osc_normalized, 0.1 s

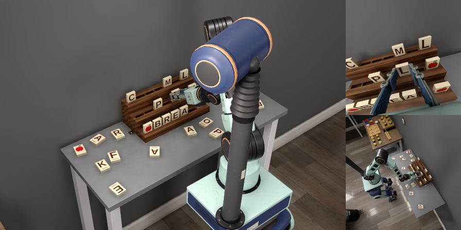R 581 -165 116, 87 2 -50, 2 -100 0, 39. Base. Camera -667 789 1245, 63 -47 -62, -59 -80 0

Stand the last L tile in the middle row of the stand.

[0.000, 0.000, -0.011, 0.000, 0.000, 0.000, 0.57, 0.000, 0.000, 0.000]
